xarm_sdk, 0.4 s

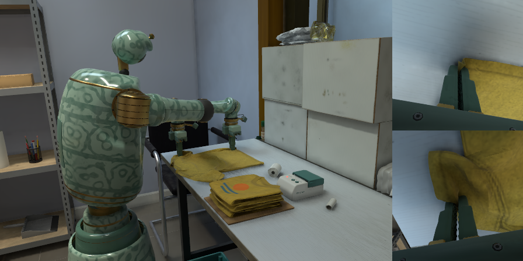R 383 175 765, 0 1 -100, 0 -100 -1, 5. L 644 126 765, 1 0 -100, 0 -100 0, 3. Base. Camera -53 -1219 1228, 34 91 -24, 93 -37 -6
right.set_servo_cartesian([383.1, 174.8, 764.7, -179.2, 0.1, 0.2])
right.set_gripper_position(39)
left.set_servo_cartesian([644.2, 125.9, 764.9, 179.8, -0.4, 0.0])
left.set_gripper_position(22)
base.move(0.0, 0.0, 0.0)

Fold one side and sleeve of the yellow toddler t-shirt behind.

right.set_servo_cartesian([384.1, 162.9, 789.8, -179.3, 0.3, 0.1])
right.set_gripper_position(52)
left.set_servo_cartesian([644.6, 121.0, 771.8, 180.3, 0.1, 0.0])
left.set_gripper_position(36)
